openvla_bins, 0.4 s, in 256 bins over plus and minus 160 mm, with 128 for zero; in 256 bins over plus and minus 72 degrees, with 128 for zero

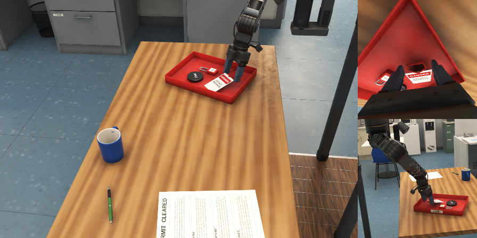R 229 -191 1517, -20 83 52, 45 55 -70, 70. Camera 872, -4 -77 -64

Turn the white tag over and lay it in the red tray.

130 139 138 139 141 111 225
